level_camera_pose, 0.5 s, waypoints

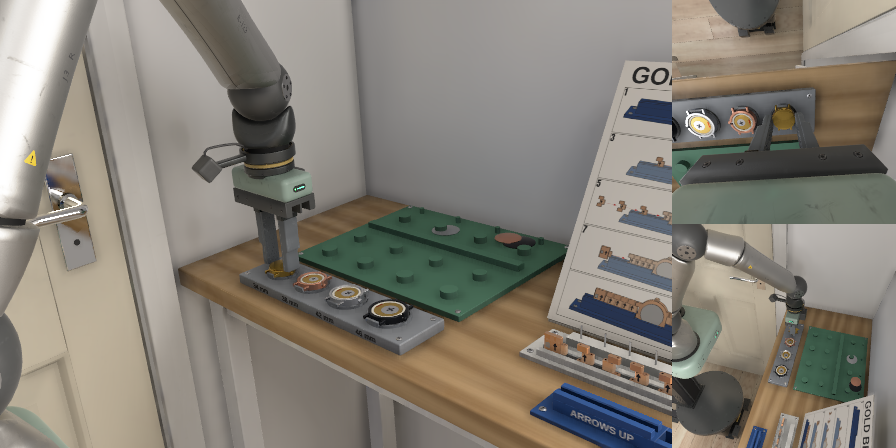R -107 374 884, 0 100 0, -67 0 74, 32. Camera 404, -3 35 94, 100 9 0
R473593471500600500433500574032

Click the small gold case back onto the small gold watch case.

R473594471500600500433500574047
